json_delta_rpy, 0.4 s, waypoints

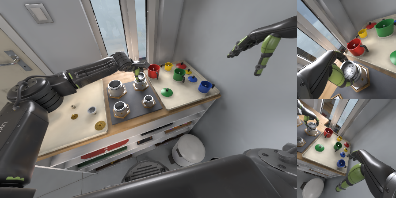R 343 -410 312, 0 0 -100, 100 0 0, 96, tips 15 -12 123, 21 106 124, 4 106 125, -13 107 122, -28 104 102. L 619 -67 102, 13 -12 -98, -90 40 -17, 59, tips 15 -10 125, 24 -85 125, 6 -83 125, -10 -41 62, -21 -40 56. Base. Camera 97 -18 500, 62 -13 -77, -20 -98 0

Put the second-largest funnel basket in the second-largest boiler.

{"right": {"position": {"x": 0.4, "y": 0.1, "z": 0.2}, "rotation": {"roll": -0.1, "pitch": 0.0, "yaw": 0.0}}, "left": {"position": {"x": 0.0, "y": 0.0, "z": -4.0}, "grip": 0.46, "thumb": {"thumb_x": 0.0, "thumb_y": -2.7, "thumb_z": 0.0}, "index": {"index_x": -0.3, "index_y": 0.2, "index_z": 0.3}, "middle": {"middle_x": 0.0, "middle_y": 2.1, "middle_z": -0.4}, "ring": {"ring_x": -0.1, "ring_y": 0.7, "ring_z": 0.8}, "little": {"little_x": 0.3, "little_y": 0.0, "little_z": -0.1}}, "base": {"forward": 0.1, "left": 0.1, "turn_left": 0.0}}
